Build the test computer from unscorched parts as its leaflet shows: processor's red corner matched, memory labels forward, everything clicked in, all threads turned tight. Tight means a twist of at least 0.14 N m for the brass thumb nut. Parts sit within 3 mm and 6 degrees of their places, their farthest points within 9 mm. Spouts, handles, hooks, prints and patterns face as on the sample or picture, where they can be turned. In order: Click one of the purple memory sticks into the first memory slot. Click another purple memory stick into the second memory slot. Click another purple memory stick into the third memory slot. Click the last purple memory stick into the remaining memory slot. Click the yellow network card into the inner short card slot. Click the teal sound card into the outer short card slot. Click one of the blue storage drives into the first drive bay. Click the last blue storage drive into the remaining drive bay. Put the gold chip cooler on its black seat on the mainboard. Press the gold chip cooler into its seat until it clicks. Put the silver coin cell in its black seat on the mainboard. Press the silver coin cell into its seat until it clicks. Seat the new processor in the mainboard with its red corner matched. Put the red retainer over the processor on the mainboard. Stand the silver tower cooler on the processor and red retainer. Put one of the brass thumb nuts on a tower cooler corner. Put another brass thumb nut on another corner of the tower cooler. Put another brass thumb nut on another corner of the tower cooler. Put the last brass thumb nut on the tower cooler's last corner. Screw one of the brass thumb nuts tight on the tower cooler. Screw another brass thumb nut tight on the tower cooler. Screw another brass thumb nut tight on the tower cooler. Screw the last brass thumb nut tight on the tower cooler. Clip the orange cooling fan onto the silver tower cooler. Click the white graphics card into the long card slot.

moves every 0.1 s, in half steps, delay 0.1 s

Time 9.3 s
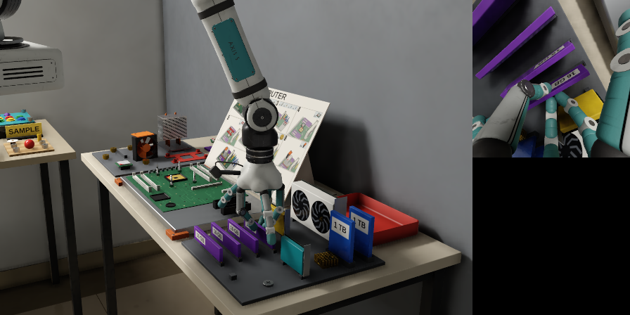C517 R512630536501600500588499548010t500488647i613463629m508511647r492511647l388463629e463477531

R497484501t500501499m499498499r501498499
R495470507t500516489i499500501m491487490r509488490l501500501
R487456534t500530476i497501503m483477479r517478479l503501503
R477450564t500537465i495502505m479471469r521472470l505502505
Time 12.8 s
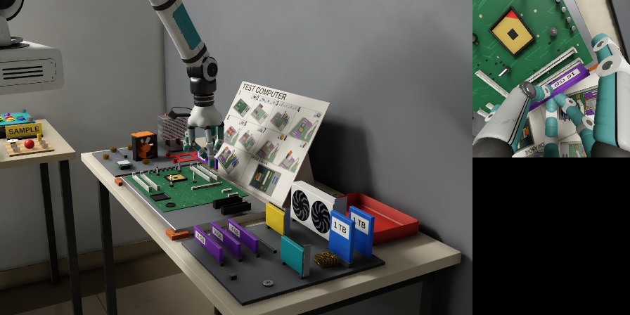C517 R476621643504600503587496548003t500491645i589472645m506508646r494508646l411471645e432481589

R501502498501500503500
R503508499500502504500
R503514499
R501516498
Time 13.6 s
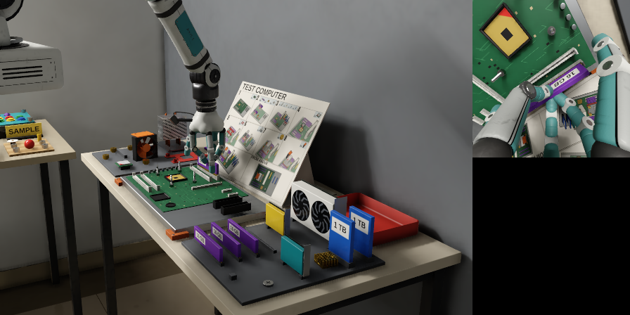C517 R477625643501600503588497548003t500491645i589472645m506508646r495508645l411471645e434486590

R498536493t500534468m480472471r519472472
R498534495
R496534494
hold
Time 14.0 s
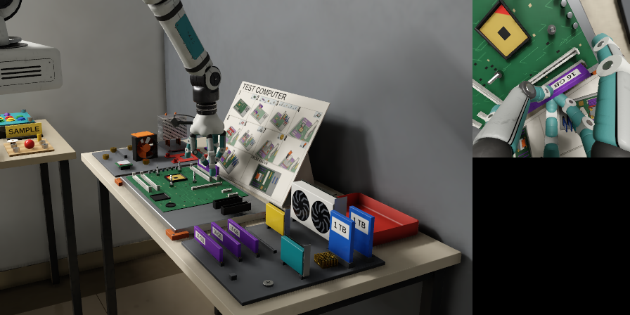C517 R477627643502600504588496548003t500492644i589472645m505509646r495509645l411471645e434487590

hold
R496514494t500518487m489484487r511484488
R496496494t500500501m500499500r500499500
R498482495t500499500m500499500r500499500
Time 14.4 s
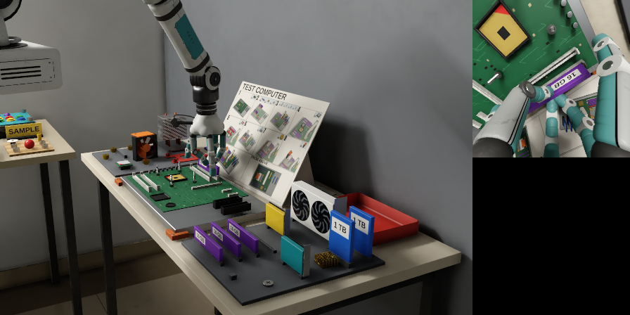C517 R477627643502600504588497548004t500493644i589472645m506510646r495510646l411471645e434487590

R498464493m500500499r500500499
R501432481t500500499
R506414464t500497500i504499498m501502499r499502499l496499498
R514428432t500491501i514495492m504505500r496505500l486495492
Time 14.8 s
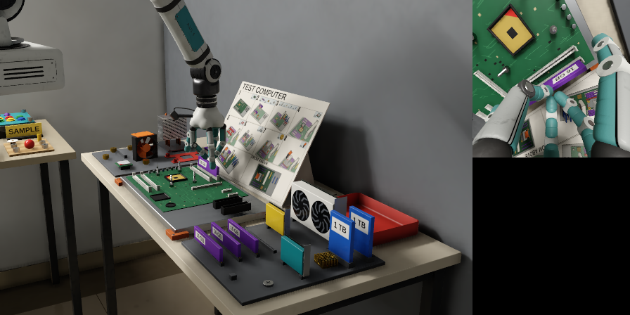C517 R477617641501600504588497548007t500491644i589471645m507510646r493510646l411471645e433474586

R523452404497500501500t500491502i516494491m504506501r496505501l484494491
R526478388i513495492l487495492
R527494382i510497492m502502500l490497492
R528502380i506498495r499501500l494498495
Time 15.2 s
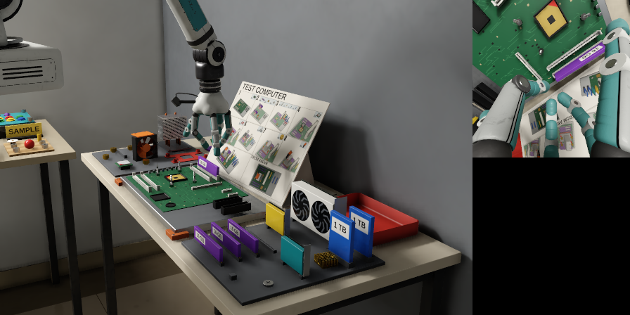C517 R482608619501600503588498548022t500481646i607465635m511516647r490515647l394465635e437463574

R528502380497500501500t500499501r499501500
R528502380i504499496l496499496
R528500380i503499497l497499497
R528502378i503499497l497499497
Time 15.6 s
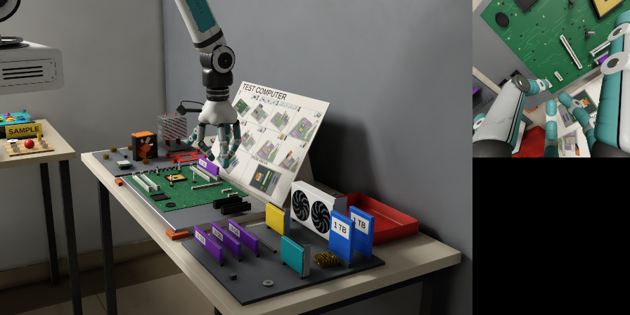C517 R488609593500600502588499548024t500480647i610464632m512516646r489516647l390464632e444458561

R528502378498498499500
R528500380
R527502382497500501500i503499497l497499497
R527502382
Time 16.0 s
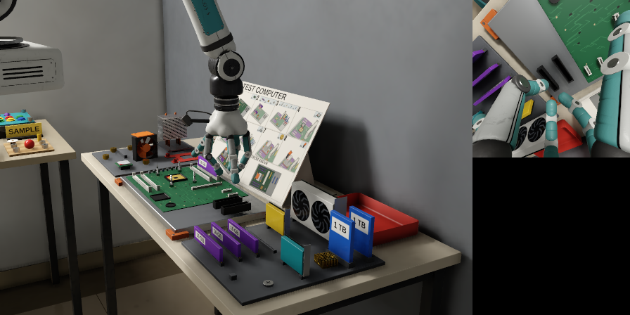C517 R495609566500600502587499549024t500480647i611464631m512516646r489516647l389464631e450457546

R527504382
R526510384496500499500
R525520392
R519544419
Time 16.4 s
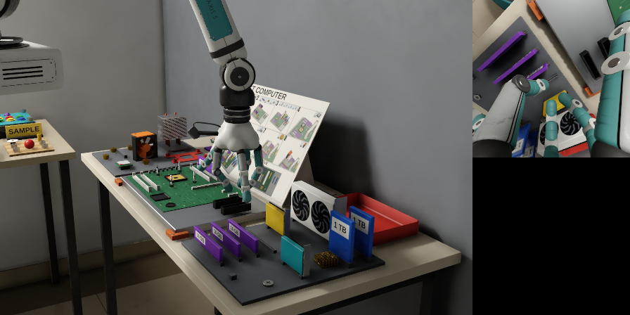C517 R501611540500600500587500549024t500480647i612464630m512516646r489516647l388464630e454459531

R511566449
R502560477
R500540494
R498518499
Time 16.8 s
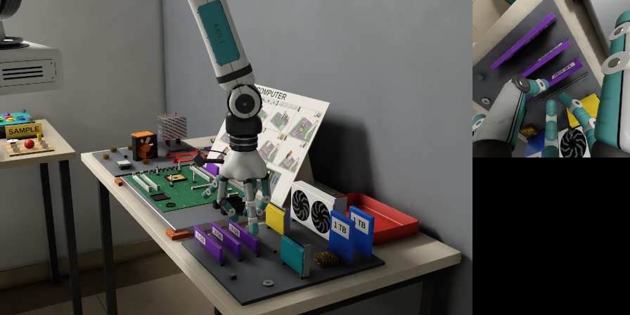C517 R503624530500600500587500549024t500480647i612464630m512516646r489516647l388464630e460469528

hold
R497498501
hold
hold
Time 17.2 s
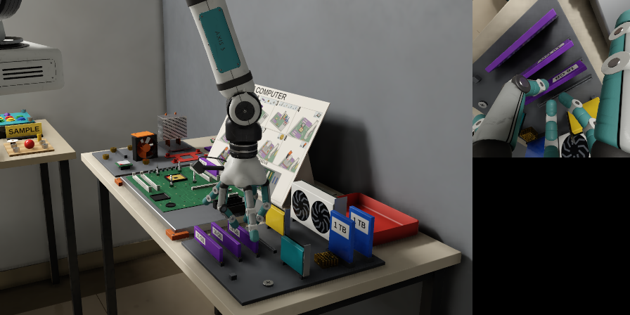C517 R503625530500600500587500548024t500480647i612464630m512516646r489516647l388464630e460470528

hold
R497498501
hold
R497500501
hold
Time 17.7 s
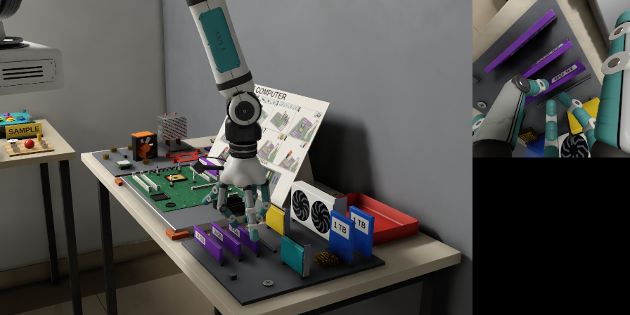C517 R503625531500600500587500548024t500480647i612464630m512516646r489516647l388464630e460470528

hold
hold
R496506499t500504500i501500499m498498500r502497500l499500499
R496516499t500506500m497497500r503496500
R496518499502502501500t500506500m497496500r503496500
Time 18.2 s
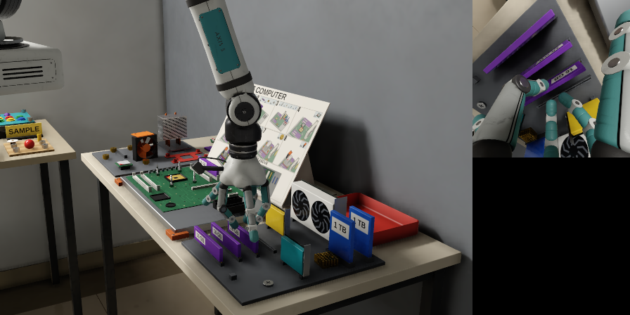C517 R503627531500600500587500548021t500482647i611464631m511515646r489515647l389464631e461471528

R498514499t500506500i502499498m497496500r503495500l498499498
R498508499500500500500t500506500m497496500r503495500
R498498499t500506500m497496500r503495500
R497482501t500501499m497496500r501499499
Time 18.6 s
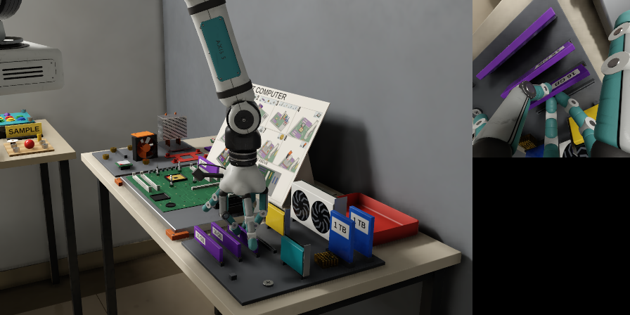C517 R503629530500600500588500548009t500489648i611464631m508511647r492511648l389464631e462473528

R495466507t500510494i501500499m496494496r505493495l499500499
R489454534t500525481i498501502m488483485r513481484l502501501
R480452567t500536469i495501504m481474474r520473474l505501504
R470460593501500498500t500537465i493502506m480472471r521471470l506502505
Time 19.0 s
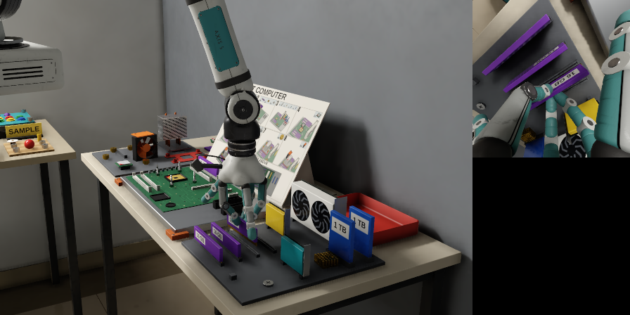C517 R502623534500600500588500548006t500491647i611464631m506509646r494509647l390464632e459468530

R466470609i493502505l505501504
R466474615t500536466i494502505l503501502
R465476617i494502504r519471471l502501501
R464476615t500535467i494502504
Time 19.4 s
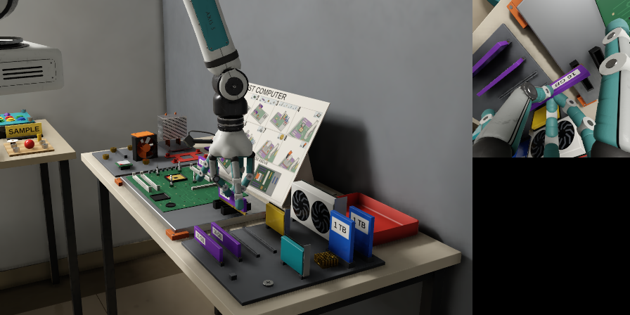C517 R495616557501600500588499548004t500492646i603466638m506509646r495509646l398467639e453461544

R464474615503500499500i497501502l504502503
R466474615i496501502l506502504
R466476614
R466476614i497501502l502500501
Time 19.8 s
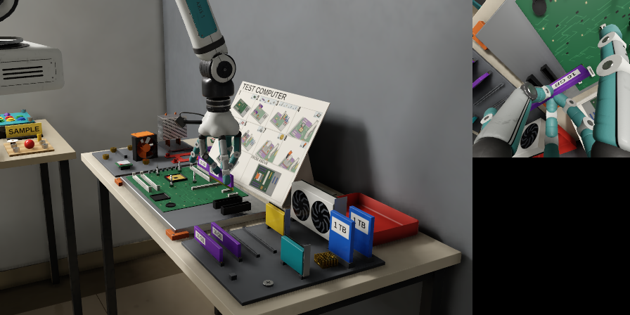C517 R488611583502600501588498548004t500492646i598468641m506509646r494509646l402469641e445458559

R466476614503498499500i496502502r519470471
R466474614l501500500
R466476614
R467482612503500499500i497501501l502501501
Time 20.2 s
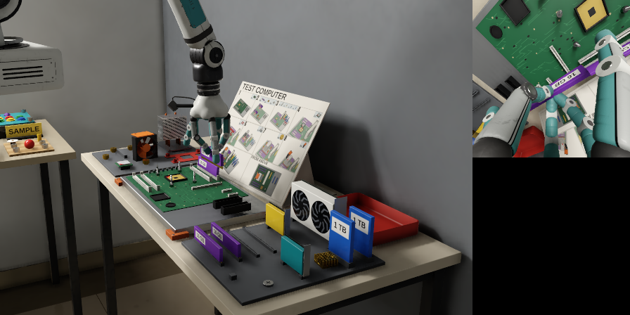C517 R479605613503600501587497548004t500492646i592470644m506509646r494509646l406469643e434459575

R469492606l503501501
R473516590
R479540571
R485556544m482472471l502501501
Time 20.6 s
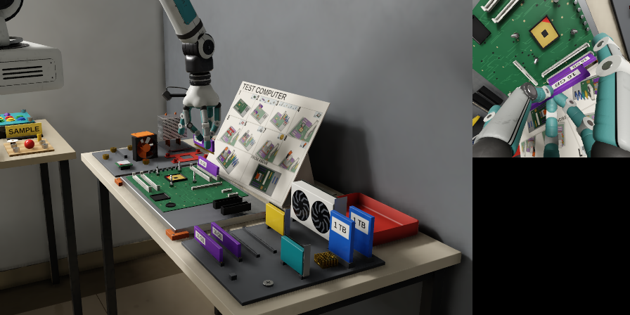C517 R474605633503600501587496548004t500492646i589471645m506509646r494509646l409470644e430464583

R492562520
R498552506
R500536500
R499518497
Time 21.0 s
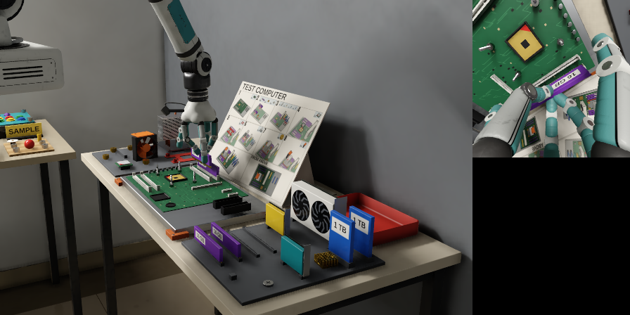C517 R472618640503600501587497548004t500492646i589471645m506509646r494509646l410471645e430476589

R499504497
hold
hold
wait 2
R500496494
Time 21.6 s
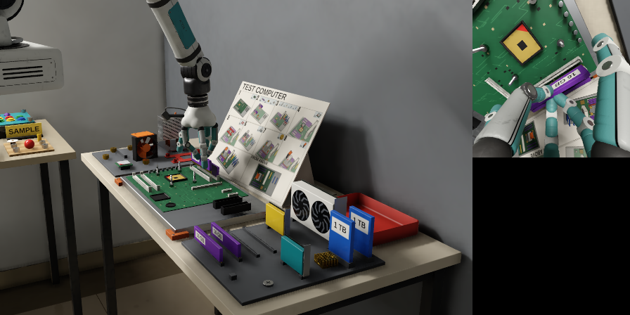C517 R472621640503600502587496548004t500492646i589471645m506509646r494509646l410471645e431478589

hold
hold
R501498498
hold
hold
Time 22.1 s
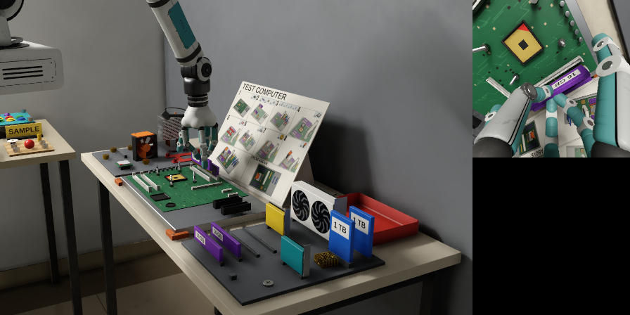C517 R472621640503600502587496548004t500492646i589471645m506509646r494509646l410471645e431477589

R497504497501500503500
R496508499502500505500
R496512499t500535468m482471471r518469470
R499516497
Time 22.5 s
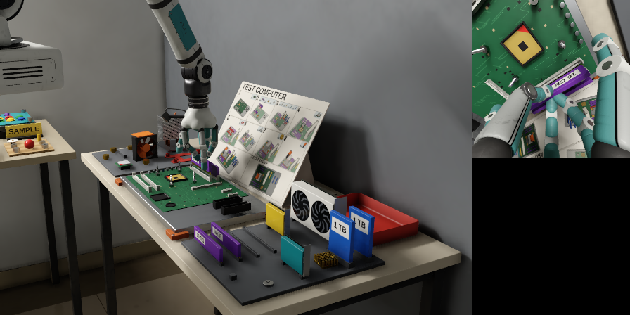C517 R471622640501600503587498548004t500492646i589471645m506509646r494509646l410471645e431479589

R499518497
R499520497
R499522497
R495530496
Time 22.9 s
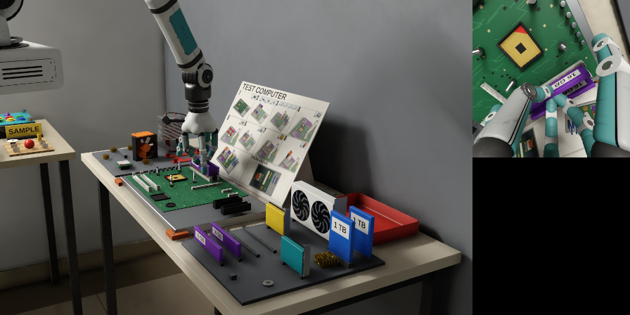C517 R471625640501600503587498549004t500492646i589471645m505509645r494509646l410471645e432482590

R495534496t500536466m481473472r520471471
R494534493
R494534493499500502500
hold
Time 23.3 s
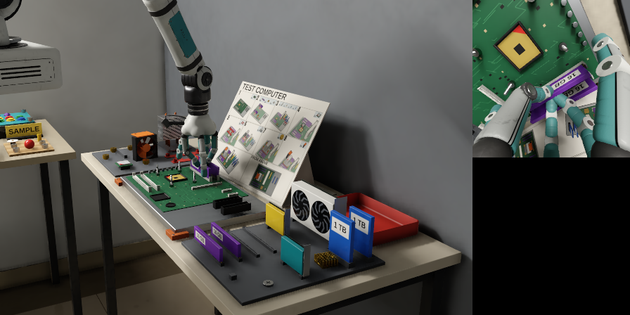C517 R471627640502600504587497548004t500493645i589471645m505509645r495509646l410471645e432483590

hold
R497516497t500520486m490485489r511484488
R501498498t500501500m500499500r500499500
R501480496t500499500m500500499r500500499
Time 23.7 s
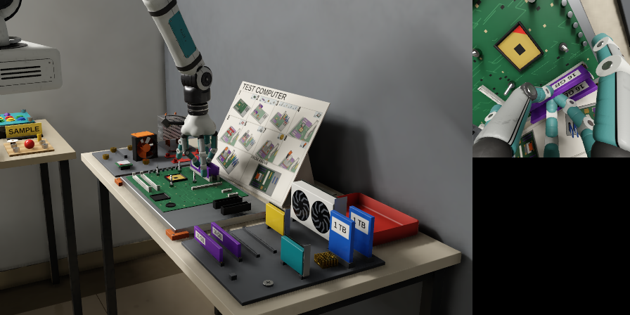C517 R471626640501600503587497548004t500492645i589471645m506510645r494509646l410471645e432483590

R502464488m500500499r500500499
R507452454t500501498m500500499r500500499
R514454413t500497500i506498497m501502500r499502500l495498497
R521468386t500492501i514495492m504505501r497505501l487496492
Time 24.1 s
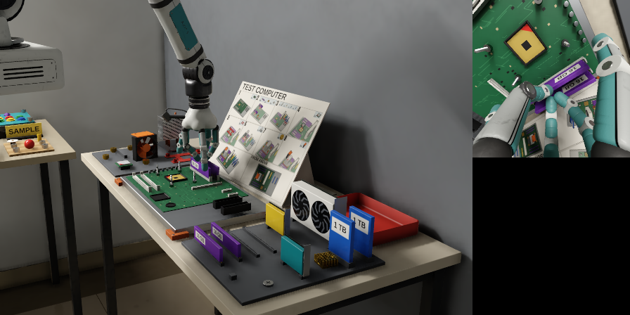C517 R472619633501600503587498549007t500491645i589471645m507510645r493510646l410471645e433472584

R525482375t500491501i516495490m504506501r496505501l484495490
R525488370497500501500t500493501i514495490m503504501l485495490
R525488370i510497492l489496492
R524486372i507498494r499501500l493498494
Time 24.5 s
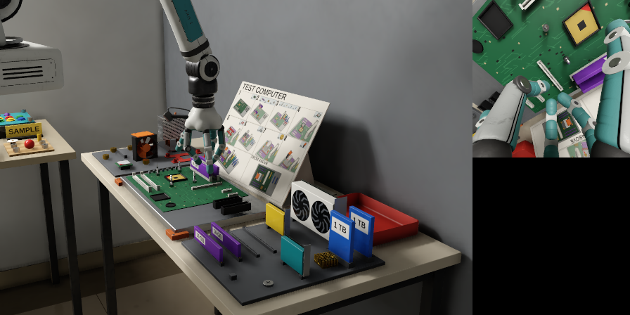C517 R477615609500600503587498548021t500482646i605466636m511515646r489515647l395466635e438464574

R525486370
R525488370i503499498
R525488370
R524488372496500500500l498499498
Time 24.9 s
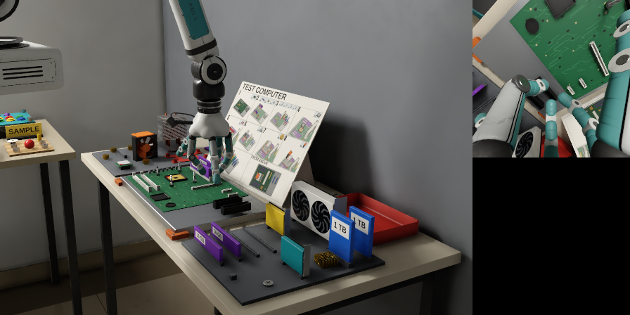C517 R483612577500600503587499548023t500480647i613464629m511516646r489516647l391465633e446456554

R522488371
R524486372l495498496
R524490372498502499500l497499498
R523502376l496499496
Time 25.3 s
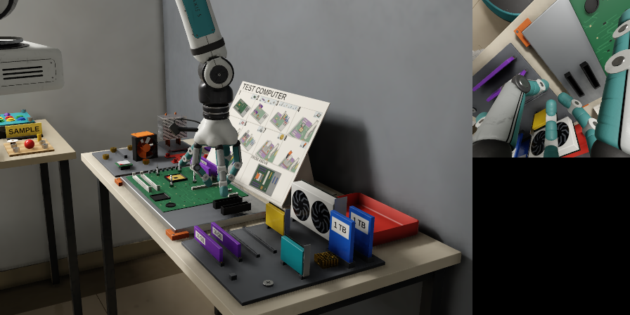C517 R489610549500600502588499548023t500480647i613464629m511516646r489516647l390464632e450453536

R520520388
R516550416
R511572449l497499497
R504566478l497499497
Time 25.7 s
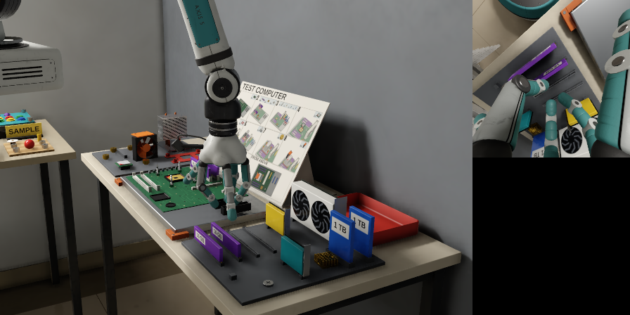C517 R493618527499600501588500548023t500480647i613464629m511516646r489516647l390464632e457462524

R500546494l496499496
R498522499498500499500l497499497
hold
hold
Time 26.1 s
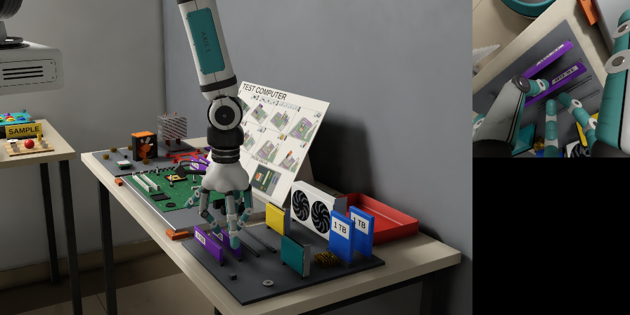C517 R494626525499600501588500548023t500480647i613464629m511516646r489516647l389464631e459468524

hold
hold
R497500501
R497500503
hold
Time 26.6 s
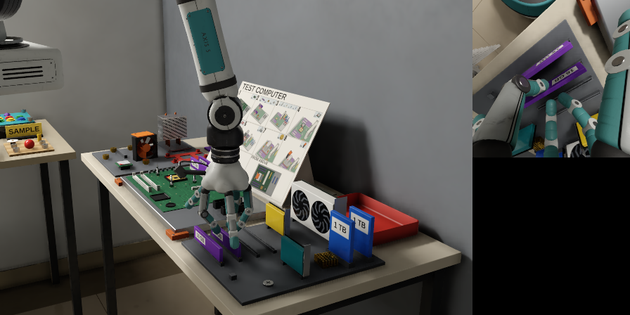C517 R493626525500600500588500548023t500480647i613464629m511516646r489516647l389464631e459468524

hold
hold
R498504499501500498500t500504500m498497500r502497500l498499498
R499510497t500505500m497496500r503496500
R499514497t500506500m497496500r503496500
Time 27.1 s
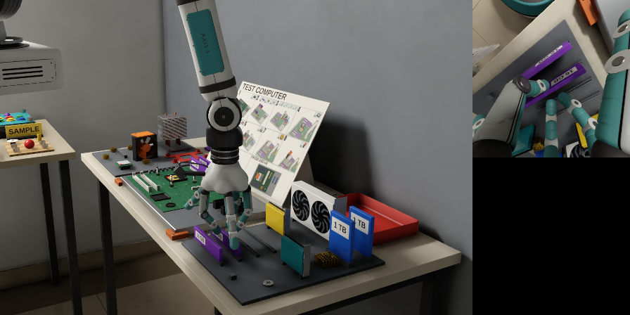C517 R493628526500600501588500548018t500484647i613464629m510514647r490514647l388464630e460469524

R498514499t500506500m497496500r503495500
Rt500506500m497496500r503495500
Rt500506500m497495500r504495500
R498484499t500501499m498497499r501499499
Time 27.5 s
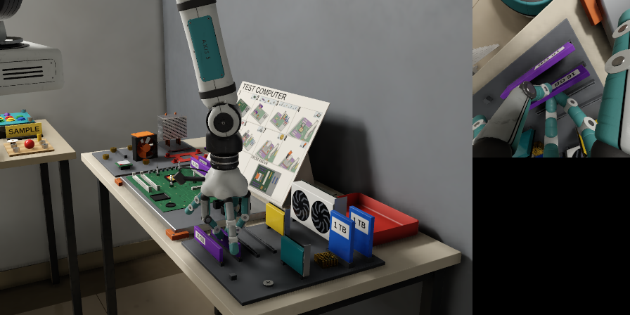C517 R493630526500600501588499548009t500489648i613464629m507510648r492510648l387463629e460470524

R494468504t500516489i498500501m491488491r509487490l501500501
R480456529t500530475i496501504m484478479r517477478l504501504
R465450557t500538464i494502505m480472470r522471469l507502506
R449458581501500498500t500536466i494502505l507502506
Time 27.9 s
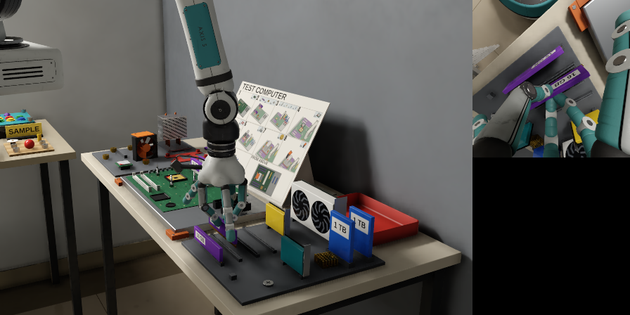C517 R489621532500600501588499548004t500491646i609464632m505509646r494509646l391464633e456462529

R441470597i494502505r520472471l506502505
R437476602t500535467i494502505r520471471l506502505
R437476602i494502504l506502504
R437476600503498499500i494502504l504501503
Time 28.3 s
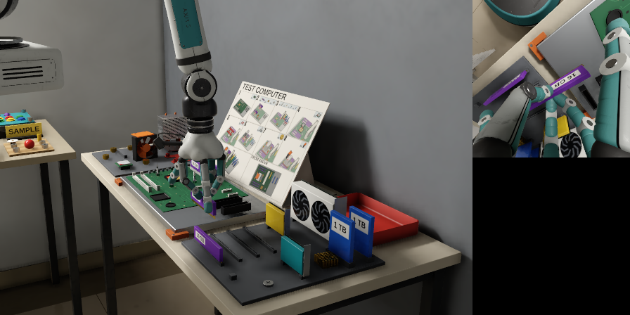C517 R476615554501600500588499548004t500492645i602467639m505509646r494509646l399467639e448455545

R437476600i495502503l502501502
R437476600i494502504l503501502
R437476600i494502503l501501500
R439474601
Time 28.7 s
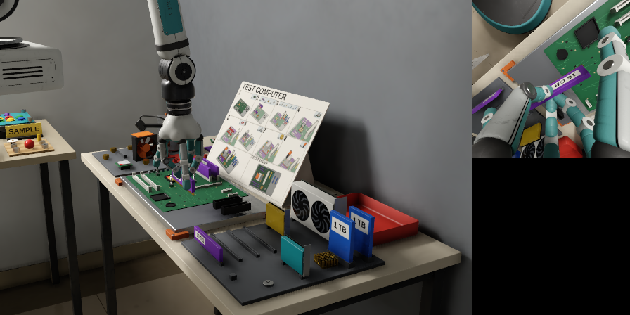C517 R462610577502600501587497548004t500492645i595469643m505509646r494509646l402468641e437450561

R437474600503500499500t500535468l502501501
R439476603i496501502l505502503
R437478600
R440482599
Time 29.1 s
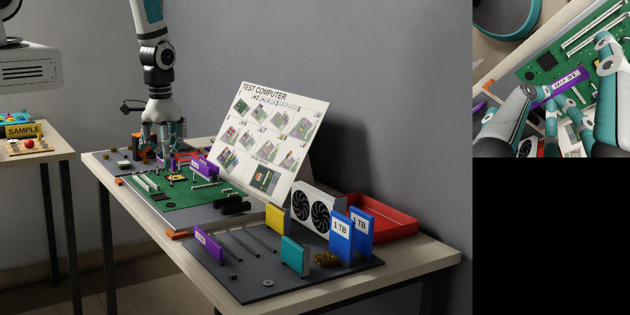C517 R450606597503600501587496548004t500492645i591470644m505509646r494509646l405469643e427447570

R445492592l503501501
R452518578503500499500
R463542561l503500501
R477558538
